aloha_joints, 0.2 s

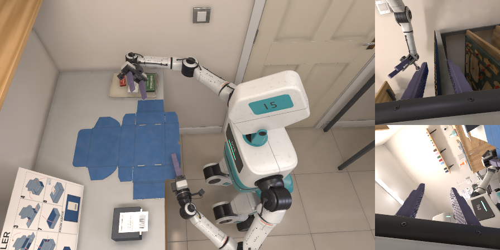R joints 91 58 -84 46 7 103 45, 508 -319 1088, -5 98 18, -61 11 -78, 60. L joints 26 32 -44 111 -67 39 -155, 397 -79 840, 6 -100 0, 0 0 -100, 45. Torso joints 188. Base. Camera 451 433 2005, -12 -50 -86, -98 20 1
[0.454, 0.559, -0.760, 1.941, -1.178, 0.686, -2.710, 0.35, 1.584, 1.007, -1.460, 0.808, 0.128, 1.804, 0.790, 0.47, 0.188, 0.000, 0.000, 0.000]

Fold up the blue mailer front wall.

[0.461, 0.552, -0.774, 1.944, -1.197, 0.673, -2.693, 0.35, 1.583, 1.007, -1.459, 0.807, 0.128, 1.804, 0.790, 0.47, 0.188, 0.000, 0.000, 0.000]
